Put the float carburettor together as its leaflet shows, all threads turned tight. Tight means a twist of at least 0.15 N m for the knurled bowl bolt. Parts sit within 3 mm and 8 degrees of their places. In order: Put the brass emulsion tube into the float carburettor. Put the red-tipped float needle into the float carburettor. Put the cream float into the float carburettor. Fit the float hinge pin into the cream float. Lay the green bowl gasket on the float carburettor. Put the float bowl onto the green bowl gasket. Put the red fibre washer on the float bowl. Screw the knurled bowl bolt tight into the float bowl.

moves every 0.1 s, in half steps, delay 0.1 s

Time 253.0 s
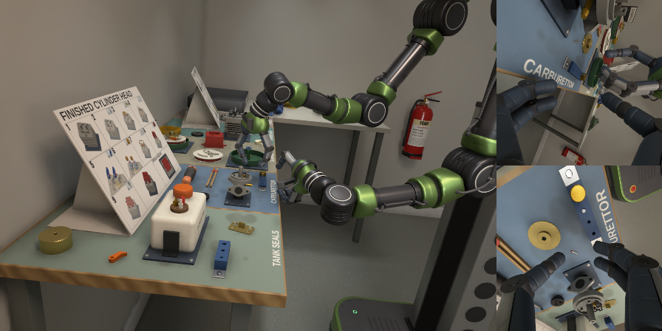C521 R511586499506599489593490463038t500472646i512527647m488527646e604544532 L531590476458541581474409533053t500536633i512466634m488466634e642561440

R479490475524484505500
R489494485514490503500
hold
hold
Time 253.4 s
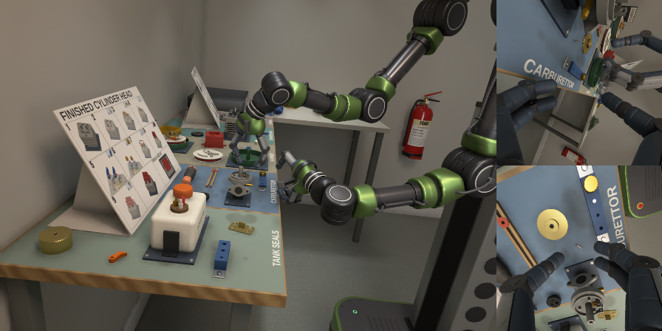C521 R508585495505600502596496471039t500471646i512527647m488527646e600539526 L531590476458541581474409533053t500536633i512466634m488466634e642561440

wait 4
R501500503
hold
hold
hold
Ri500501500m500501500
Rt500493502i500507502m500507502
Rt500478504i500522504m500522504
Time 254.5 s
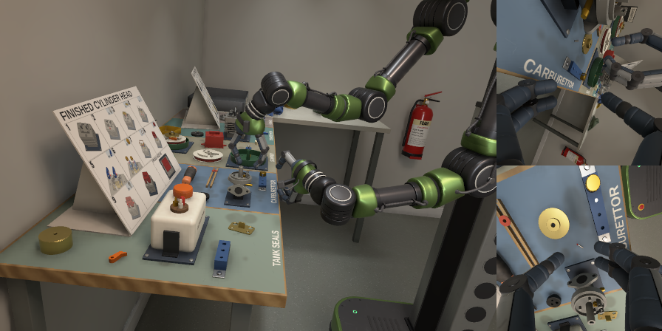C521 R508585495504600502596496471040t500471646i512528647m488528647e600539525 L531590476458541581474409533053t500536633i512466634m488466634e642561440

Rt500465502i500532502m500532502
Rt500465499i500538498m500538498
Rt500473496i500527496
Rm500515497
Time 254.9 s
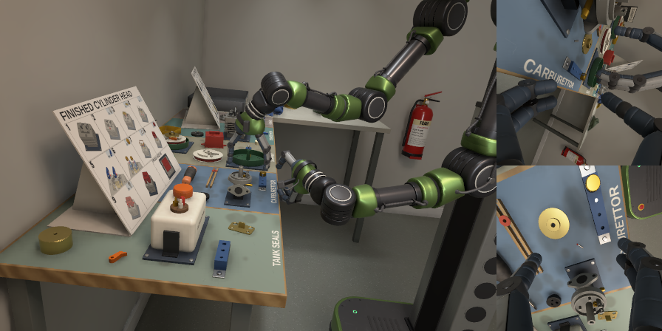C521 R508585495504600502596496471113t500435649i512565649m488564649e600539525 L531590476458541581474409533053t500536633i512466634m488466634e642561440

hold
Rt500498499m500502499
Rt500502500i500498500m500498500
Rt500506502i500496501m500496501
R504500501t500502500i500499500m500499500
Rt500505501i500496501m500496501
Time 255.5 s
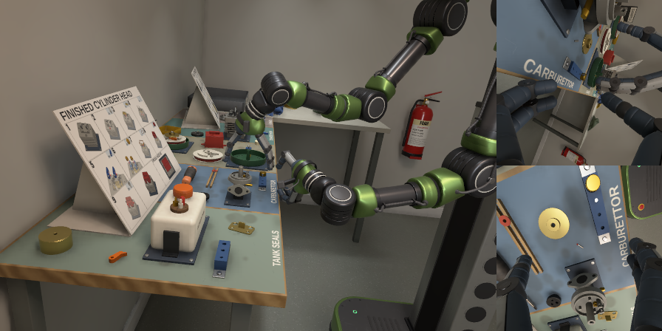C521 R508585495504600502596496471126t500426646i512572647m488572647e600539525 L531590476458541581474409533053t500536633i512466634m488466634e642561440

Rt500500498i500498499m500498499
R502500501t500504501i500497501m500497501
R502502501t500514503i500489502m500489502
R503504499t500502500i500500499m500500499
R503504499t500509501i500493501m500493501
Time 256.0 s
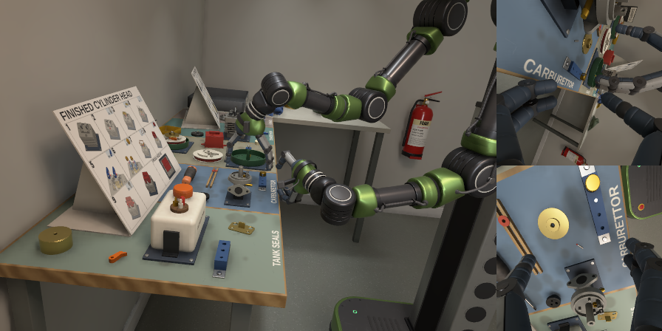C521 R508586495504600502596496471115t500434648i512566648m488566648e600539525 L531590476458541581474409533053t500536633i512466634m488466634e642561440

R501504496t500495497i500503498m500503498
R501504498t500499498i500499499m500499499
R501504498t500499498i500500499m500499499
R503506499t500502499i500497499m500497499
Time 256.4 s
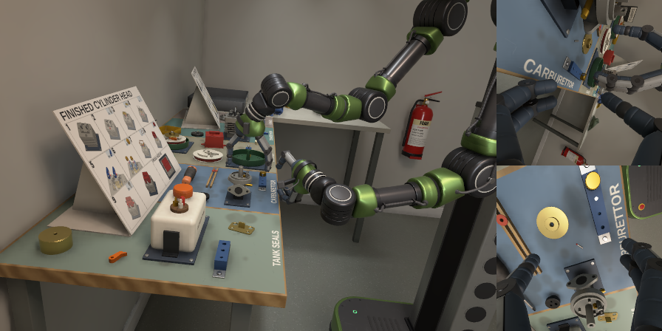C521 R508586494504600502596497471110t500436646i512563647m488563647e600539525 L531590476458541581474409533053t500536633i512466634m488466634e642561440

R503506497t500504499i500497499m500497499
R503506497t500504500i500496500m500496500
R503506497t500505500i500495500m500495500
Rt500505500i500495500m500495500
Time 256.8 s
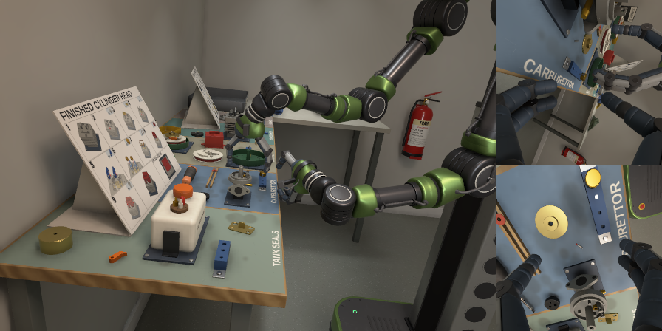C521 R508588494504600502596496471102t500440645i512559647m488559647e600539525 L531590476458541581474409533053t500536633i512466634m488466634e642561440

R503504499t500505500i500495500m500495500
R503504499500498500500t500505500i500495500m500495500
R503506497t500505500i500495500m500495500
R501506496t500505500i500495500m500495500
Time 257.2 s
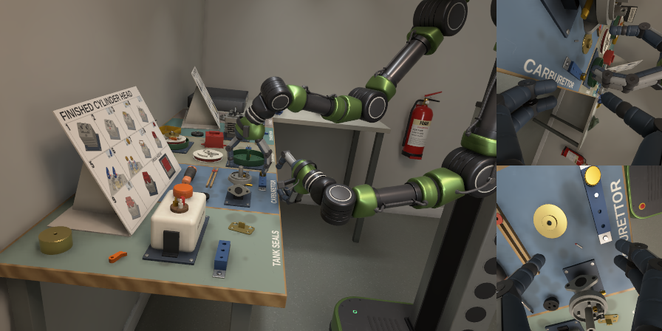C521 R508589493504600502596496472091t500446645i512554647m488553647e600539525 L531590476458541581474409533053t500536633i512466634m488466634e642561440

Rt500505500i500495500m500495500
R501504498t500505500
R503504499t500517499i500487500m500487500
R503506497t500505497i500495499m500495498
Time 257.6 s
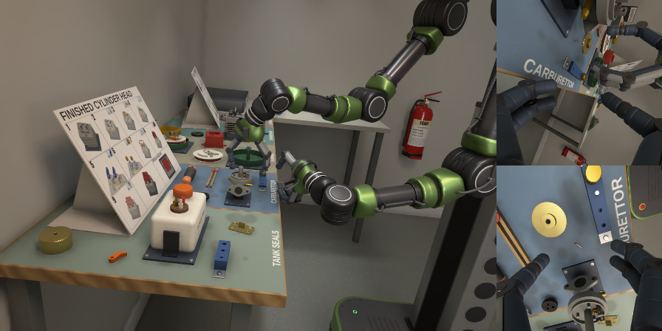C521 R508590493505600503596496472079t500452645i512548647m488548647e600538524 L531590476458541581474409533053t500536633i512466634m488466634e642561440

R503506497t500502496i500495496m500496496
R503506497t500501499i500498500m500498500
R503504499t500500496i500499496m500499496
R503506499t500505499i500497499m500496499
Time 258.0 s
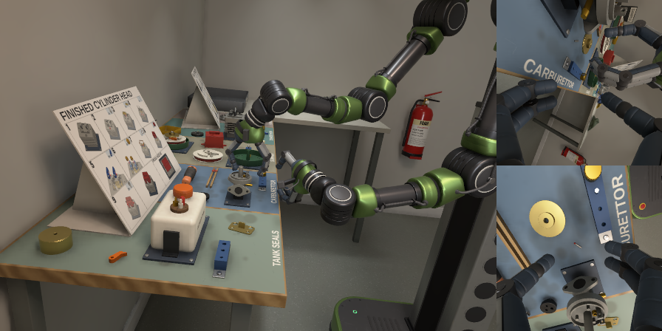C521 R508591492505600503596496472065t500459642i512540644m488541644e600538524 L531590476458541581474409533053t500536633i512466634m488466634e642561440

R501508498t500514497i500489498m500489498
R501510498t500503493i500497493m500497493
R501510498t500499493
R503510497t500496493i500499489m500499489
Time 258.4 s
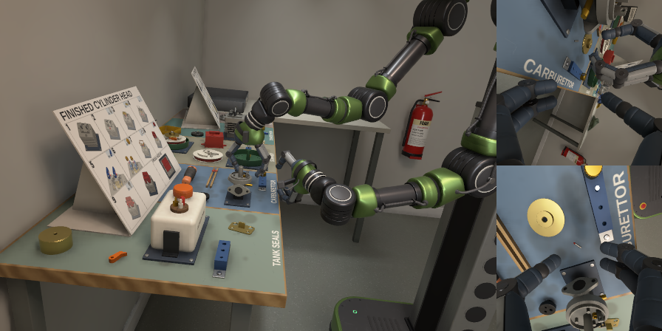C521 R508592492505600503596496472047t500469639i512533642m488533641e600538524 L531590476458541581474409533053t500536633i512466634m488466634e642561440

R503510497t500501494i500499494m500499494
R503510497t500504495i500497495m500497495
R501512498t500504497i500496498m500496498
R501512498t500504499i500496499m500496499
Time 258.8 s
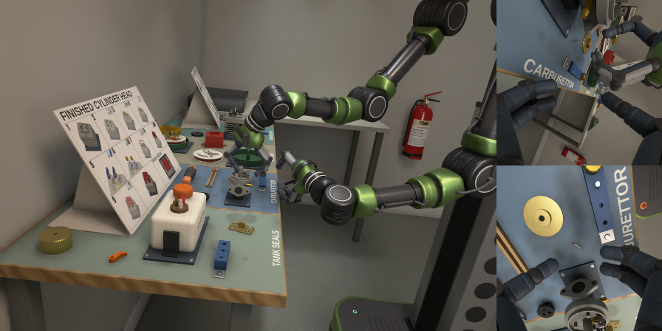C521 R508594491505600503596496472048t500467630i512532632m488532631e600538523 L531590476458541581474409533053t500536633i512466634m488466634e642561440

R501512498t500505500i500495500m500495500
R501510498t500505500i500495500m500495500
R503510499t500505500i500495500m500495500
R501510496t500505500i500495500m500495500
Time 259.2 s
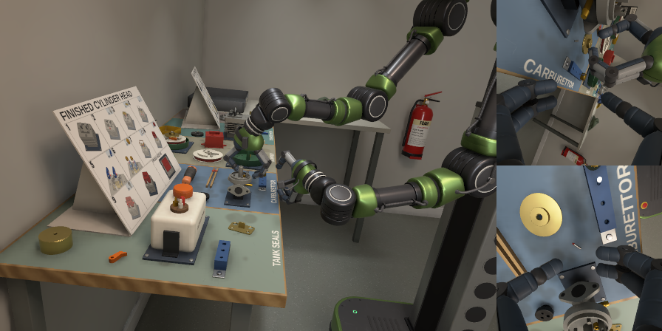C521 R508596490505600503596496472037t500473629i512527631m488526630e599538523 L531590476458541581474409533053t500536633i512466634m488466634e642561440

R503510497t500505500i500495500m500495500
R501512496t500505500i500495500m500495500
R503512499t500505500i500495500m500495500
R503512499t500505500i500495500m500495500
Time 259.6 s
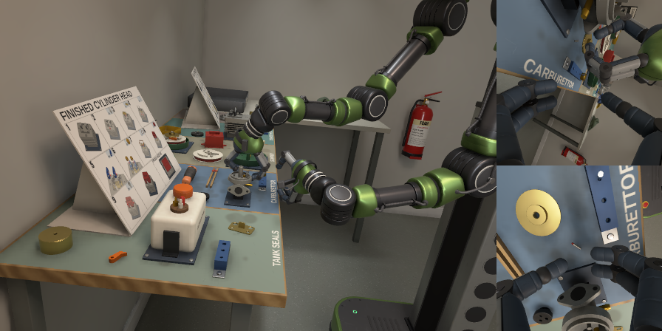C521 R508598490504600503596496472025t500479629i512521631m488521630e599537523 L531590476458541581474409533053t500536633i512466634m488466634e642561440

R503510499t500503500i500498500m500498500
R503510497t500506497i500495498m500496498
R503508499t500502500i500498500m500498500
R503506499t500504498i500496499m500497499
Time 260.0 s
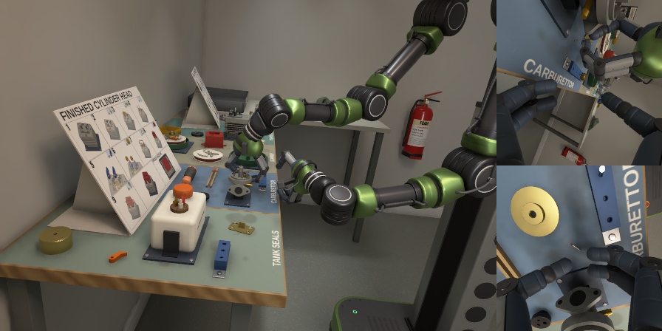C521 R508600489505600503596496472016t500484629i512516630m488516630e599537522 L531590476458541581474409533053t500536633i512466634m488466634e642561440

Rt500499502i500500501m500499501
R502500501m500500501
hold
hold
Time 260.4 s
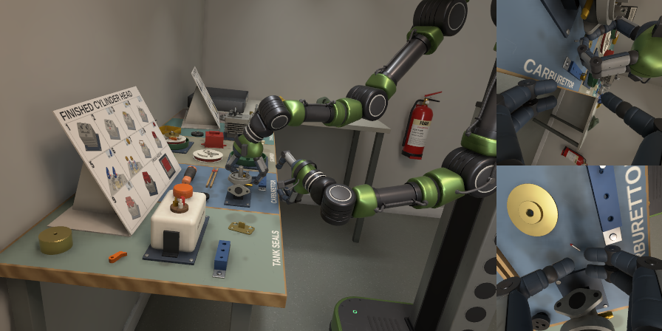C521 R508601489504600503596496472013t500485630i512514631m488515630e599537522 L531590476458541581474409533053t500536633i512466634m488466634e642561440

R502502501i500499500m500499500
R502504501500498500500t500501500m500499500
R501510503
R503514503
R503516503499498502500
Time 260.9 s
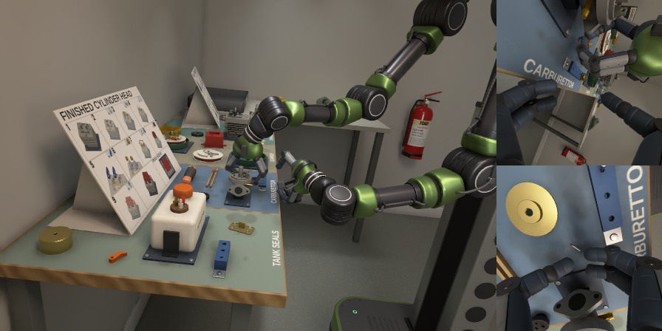C521 R508602489505600503596496473012t500485630i512514631m488514630e599536522 L531590476458541581474409533053t500536633i512466634m488466634e642561440

R502516501
R504516501500498500500
R502514501
R501510503
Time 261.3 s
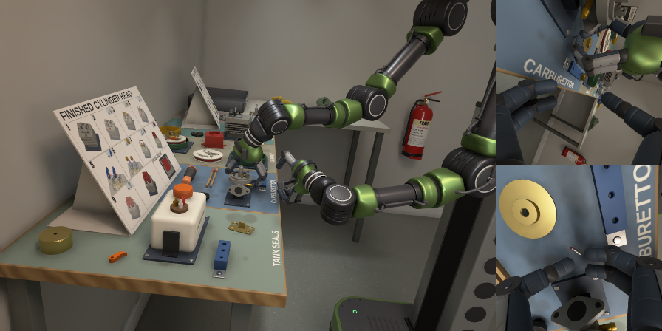C521 R508604489504600503596497474011t500486630i512514631m488514630e599537522 L531590476458541581474409533053t500536633i512466634m488466634e642561440

R501508503
hold
R504504501
hold
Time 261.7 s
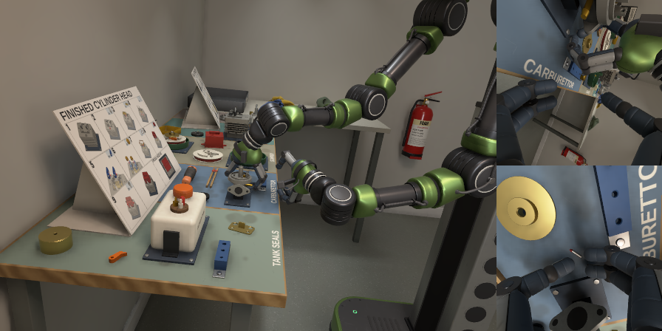C521 R507606489505600503597496474011t500486629i512514631m488514630e598536522 L531590476458541581474409533053t500536633i512466634m488466634e642561440

hold
R504502501t500504500i500496500m500496500
Ri500495500m500495500
Rt500504500i500495500m500495500
Rt500504501i500495500m500495500
Rt500504501i500495500m500495500
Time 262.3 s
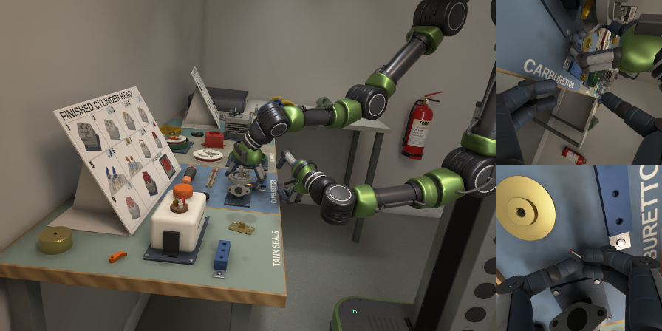C521 R507606489504600503597497474003t500490629i512510631m488510631e598536522 L531590476458541581474409533053t500536633i512466634m488466634e642561440

Rt500504501i500496500m500496500
Rt500501499i500499499m500499499
Rt500501499i500499499m500499499
hold
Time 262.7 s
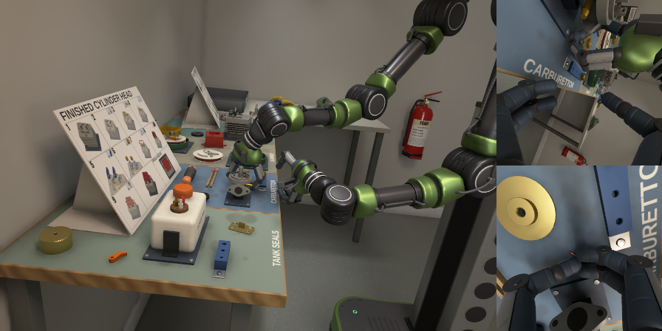C521 R507606489504600503597496474000t500494629i512505631m488505631e598536522 L531590476458541581474409533053t500536633i512466634m488466634e642561440

Rt500501500m500499500
Ri500499500
hold
hold
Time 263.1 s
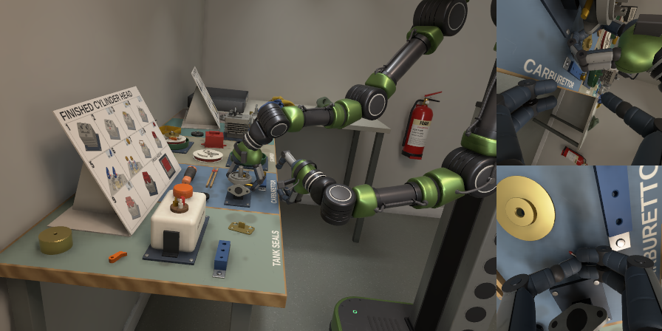C521 R508606489505600503597496474000t500494628i512505630m488505630e598536522 L531590476458541581474409533053t500536633i512466634m488466634e642561440

hold
R502498501
R502496501
R502494501
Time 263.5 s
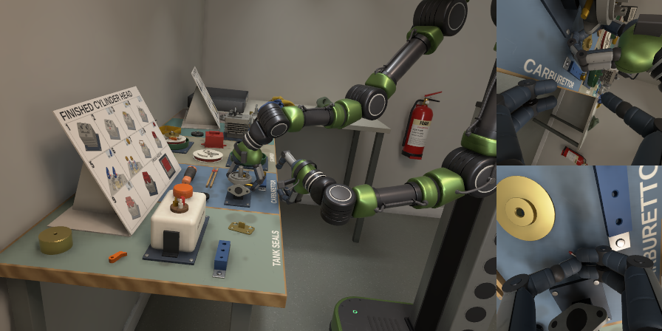C521 R508606489505600503597496474000t500494628i512505630m488505630e598536522 L531590476458541581474409533053t500536633i512466634m488466634e642561440

R501492503
R501488503
R503486503
R504486501
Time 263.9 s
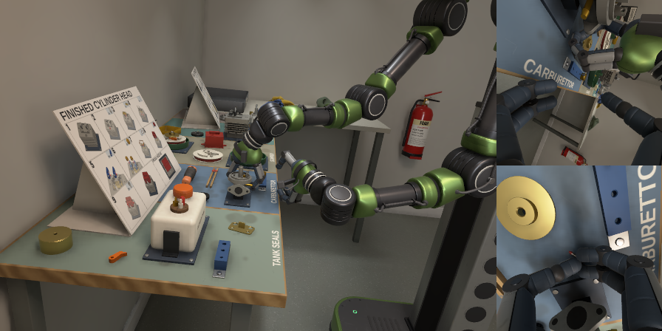C521 R508605489505600503597496474000t500494629i512505630m488505630e598536522 L531590476458541581474409533053t500536633i512466634m488466634e642561440

R504486501
R502486501
R502486501
hold
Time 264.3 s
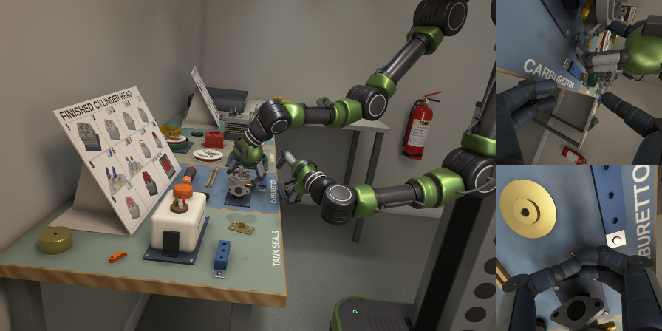C521 R508604489504600503596496474000t500494629i512505630m488505630e599537522 L531590476458541581474409533053t500536633i512466634m488466634e642561440

hold
hold
hold
R501492503
R501484503
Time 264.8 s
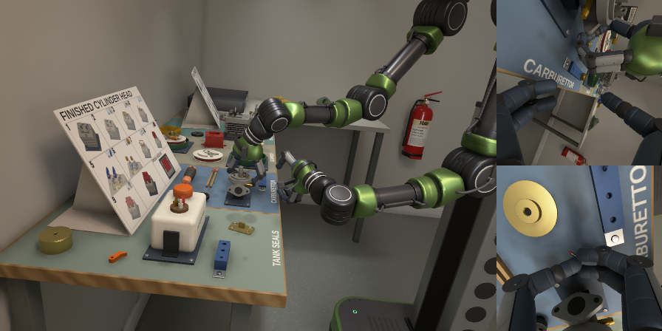C521 R508602489505600503597496474000t500494629i512505630m488505630e599537522 L531590476458541581474409533053t500536633i512466634m488466634e642561440

R503474503
R502464505
R504458508501504503500
R504456512502508505500
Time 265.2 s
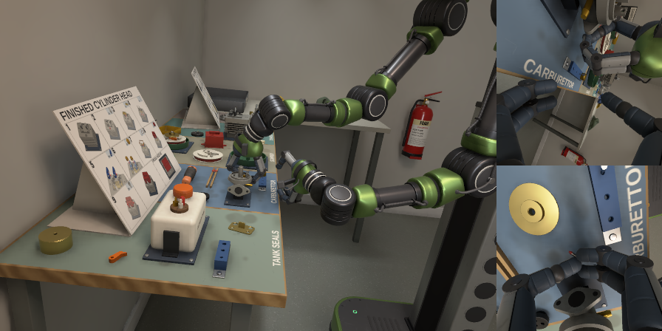C521 R508600489504600503597496474000t500494629i512505630m488505630e599537522 L531590476458541581474409533053t500536633i512466634m488466634e642561440

R506462513502518511500
R506468513503528516500
R507476515503536520500
R507482515502540522500
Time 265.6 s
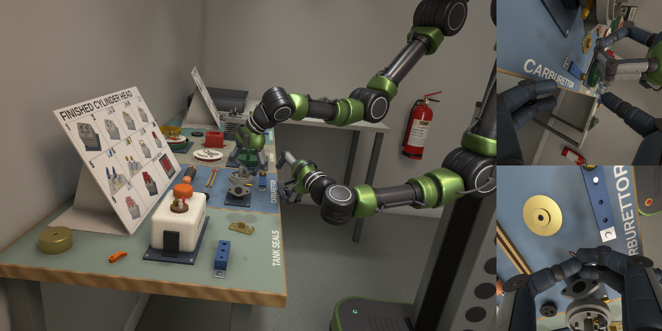C521 R508594490500600503594501467000t500494629i512505630m488505630e601539523 L531590476458541581474409533053t500536633i512466634m488466634e642561440

R507486515502544524500
R505488515501546526500
R507492515499546525500
R505494515499544525500
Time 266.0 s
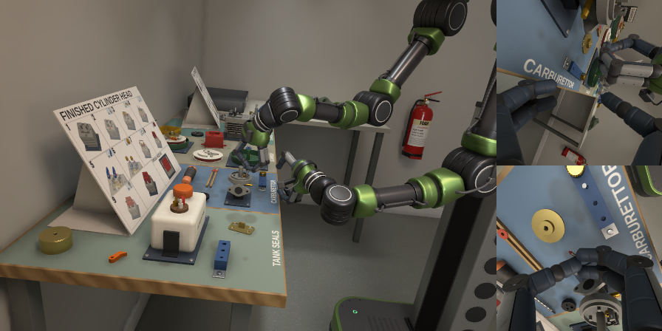C521 R508591493489599506584512447000t500494629i512505630m488505630e605541523 L531590476458541581474409533053t500536633i512466634m488466634e642561440

R507494515496544526500
R507496515495544526500
R507498515494544528500
R507498515492544527500
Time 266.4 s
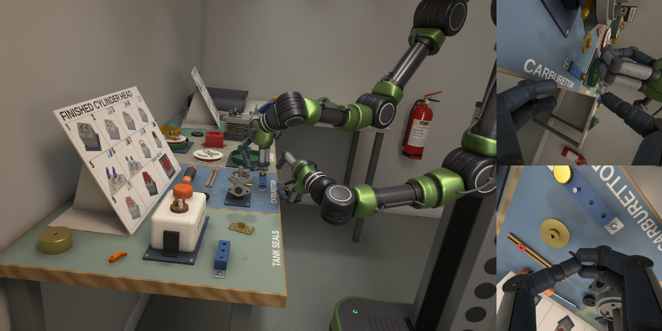C521 R509591495477597508567522429000t500494629i512505630m488505630e607543522 L531590476458541581474409533053t500536633i512466634m488466634e642561440

R507498515492544527500
R507498515489544528500
R507498515489542528500
R509500516488542527500
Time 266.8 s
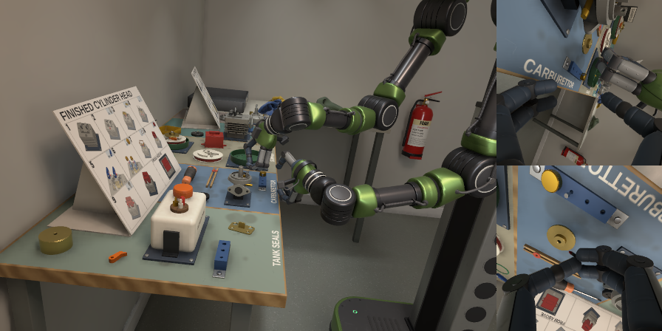C521 R509590497466593511545526414000t500494629i512505630m488505630e609544522 L531590476458541581474409533053t500536633i512466634m488466634e642561440

R509498516488540527500
R509500516485540529500
R510498514482540530500
R510500514481540529500
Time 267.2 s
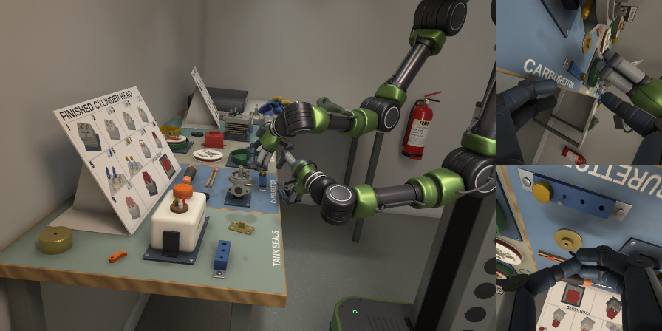C521 R510590499455588513521525405000t500494629i512505630m488505630e611545523 L531590476458541581474409533053t500536633i512466634m488466634e642561440

R511500515481538529500
R511500515481538529500
R512500513479536528500
R513500511478536530500
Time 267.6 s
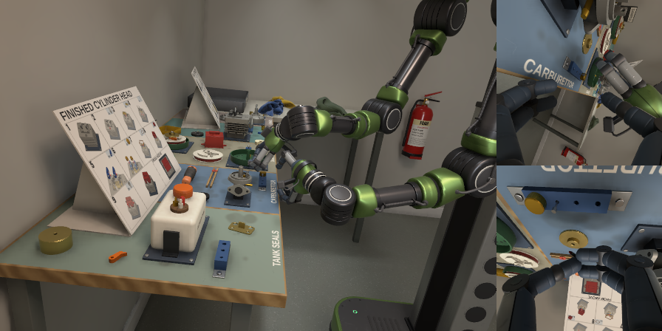C521 R511590501444582515498516401000t500494629i512505630m488505630e614547524 L531590476458541581474409533053t500536633i512466634m488466634e642561440

R515500510476536529500
R516502508475534531500
R517500506474534531500
R517502506474532531500
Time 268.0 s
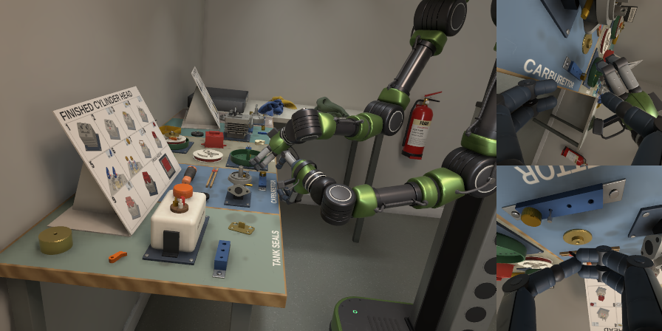C521 R513590503435574517477502403000t500494629i512505630m488505630e616548525 L531590476458541581474409533053t500536633i512466634m488466634e642561440

R518502504472532530500
R518504504472530530500
R516506502469528531500
R516510502469528531500
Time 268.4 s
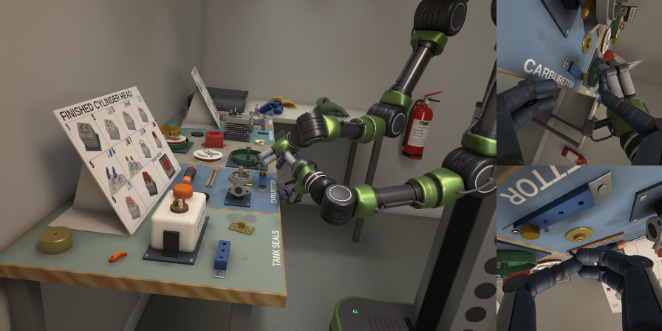C521 R515591503426565519462483409000t500494629i512505630m488505630e620550526 L531590476458541581474409533053t500536633i512466634m488466634e642561440

R515514501469526531500
R515518501470524529500
R513526500476520525500
R513530500480514520500
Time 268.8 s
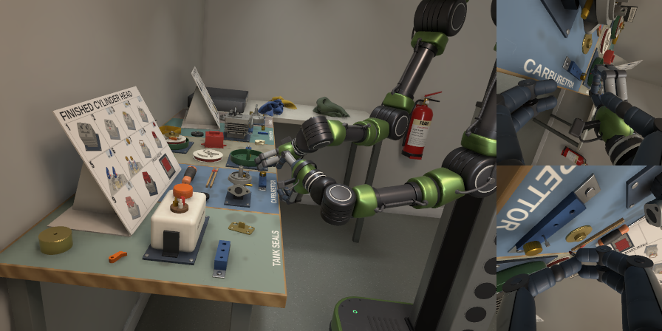C521 R516593503419555520454463419000t500494629i512505630m488505630e624553528 L531590476458541581474409533053t500536633i512466634m488466634e642561440

R510530502487510512500
R506524502
R504514501497502503500
R502508501
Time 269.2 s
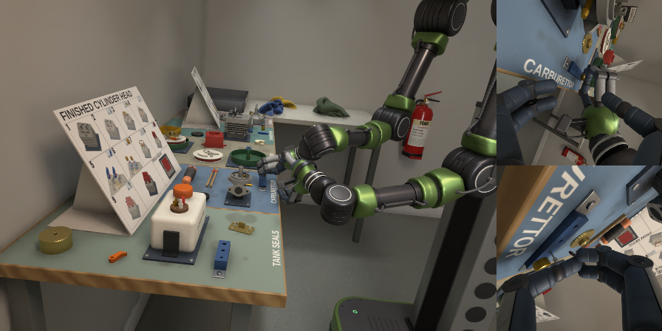C521 R518597503416550521453452426000t500494629i512505630m488505630e626553530 L531590476458541581474409533053t500536633i512466634m488466634e642561440

hold
hold
hold
hold
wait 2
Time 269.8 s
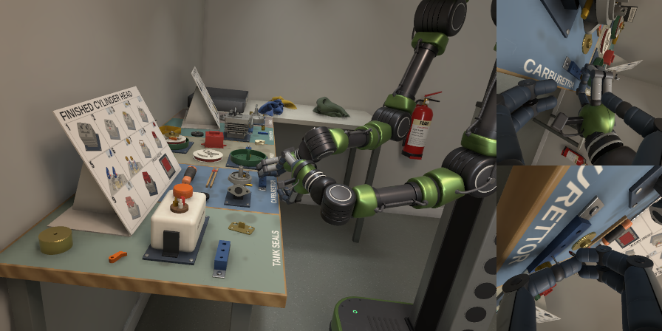C521 R518598503416550521453451426000t500494629i512505630m488505630e626554530 L531590476458541581474409533053t500536633i512466634m488466634e642561440

R504502501
R504504501
R506506502
R506506502
hold
R504504501
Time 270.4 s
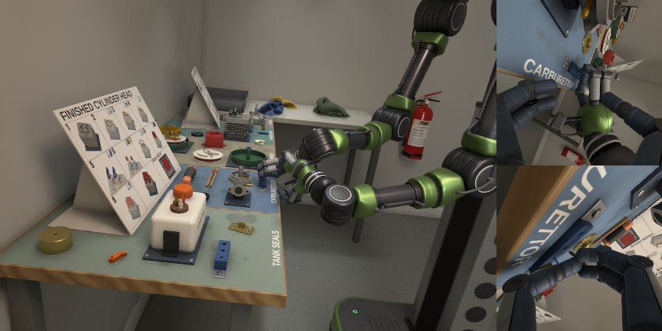C521 R518599503416550521453451426000t500494629i512505630m488505630e626554530 L531590476458541581474409533053t500536633i512466634m488466634e642561440

R502504501
R501504503
hold
hold
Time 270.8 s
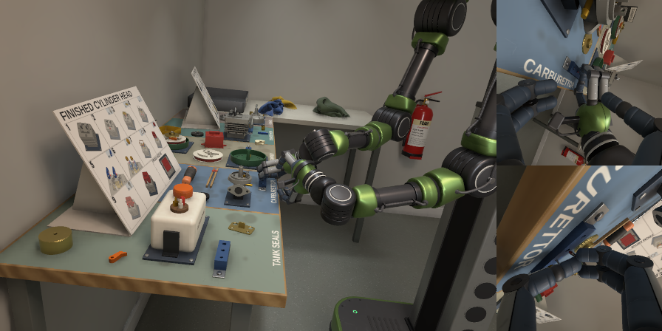C521 R518600503416550521453451426000t500494629i512505630m488505630e626554530 L531590476458541581474409533053t500536633i512466634m488466634e642561440

R502500501
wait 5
R503500503
hold
R503502503
hold
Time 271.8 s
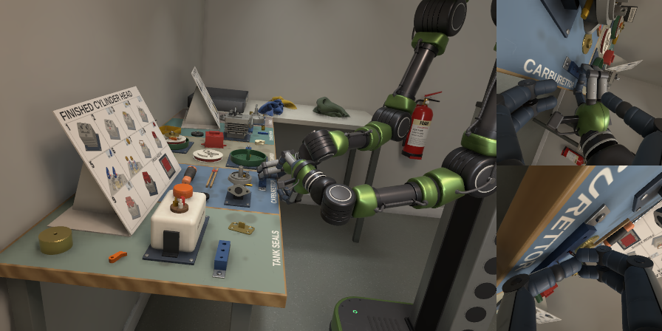C521 R518600503416550521453451426000t500494629i512505630m488505630e626554530 L531590476458541581474409533053t500536633i512466634m488466634e642561440

R504502501
hold
R504502501
hold
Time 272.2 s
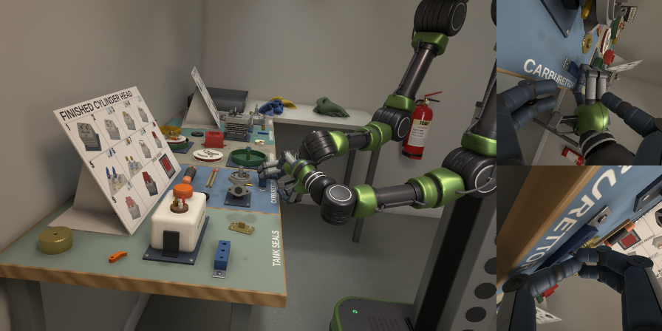C521 R518601503416550521453451426000t500494629i512505630m488505630e626554530 L531590476458541581474409533053t500536633i512466634m488466634e642561440

hold
R504500501
hold
R506500502
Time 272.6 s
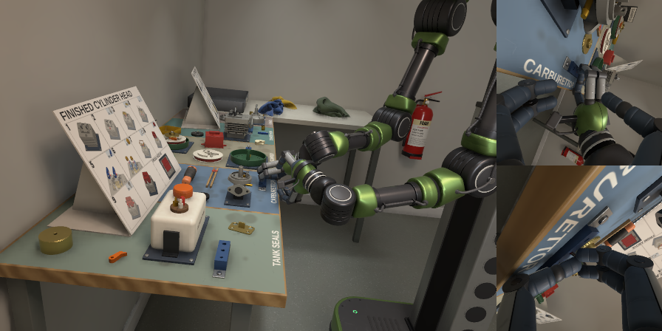C521 R518601503416550521453451426000t500494629i512505631m488505630e626554530 L531590476458541581474409533053t500536633i512466634m488466634e642561440

hold
hold
R504500501
hold
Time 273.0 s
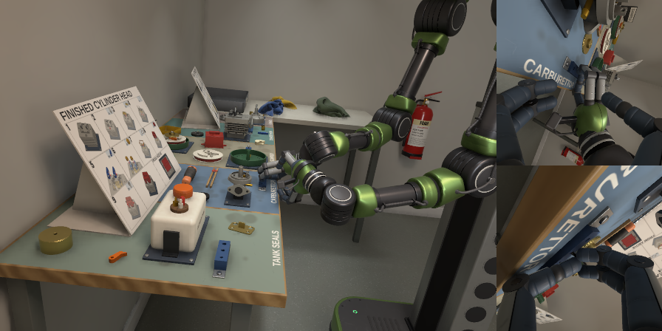C521 R519601503416550521453451426000t500494629i512506631m488505630e626554530 L531590476458541581474409533053t500536633i512466634m488466634e642561440

hold
hold
hold
R504500500
